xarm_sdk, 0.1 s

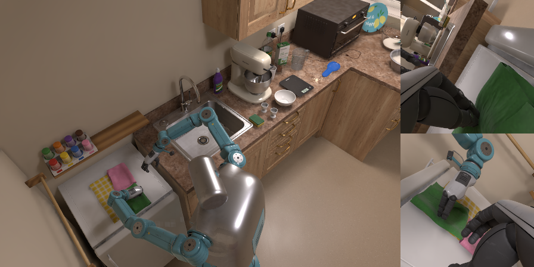R 560 -158 981, 9 4 -100, 51 85 8, 45, tips 15 17 124, 21 77 125, 4 77 125. L 590 -17 871, 19 -28 -94, 45 87 -17, 0, tips 13 -43 125, 20 -48 125, 4 -48 126. Base. Camera -193 579 2399, 32 -58 -75, -91 -41 -6
right.set_servo_cartesian([559.7, -158.3, 981.3, 175.3, 2.9, 148.7])
right.set_gripper_position(400)
right.move_thumb(15.1, 16.7, 124.1)
right.move_index(21.3, 77.1, 125.4)
right.move_middle(3.9, 76.6, 125.2)
left.set_servo_cartesian([589.7, -16.8, 871.2, -169.6, 17.1, 155.7])
left.set_gripper_position(0)
left.move_thumb(12.6, -42.9, 125.2)
left.move_index(20.3, -48.0, 124.9)
left.move_middle(4.2, -48.0, 126.2)
base.move(0.0, 0.0, 0.0)

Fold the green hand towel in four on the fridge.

right.set_servo_cartesian([559.8, -158.4, 981.2, 175.3, 2.9, 148.7])
right.set_gripper_position(405)
right.move_thumb(15.2, 16.6, 124.0)
right.move_index(21.3, 77.1, 125.1)
right.move_middle(3.9, 76.9, 125.0)
left.set_servo_cartesian([584.6, -26.4, 869.9, -169.6, 17.1, 155.7])
left.set_gripper_position(5)
left.move_thumb(16.8, -66.1, 116.3)
left.move_index(19.4, -33.5, 118.1)
left.move_middle(5.1, -40.3, 122.0)
base.move(0.1, 0.0, 0.0)
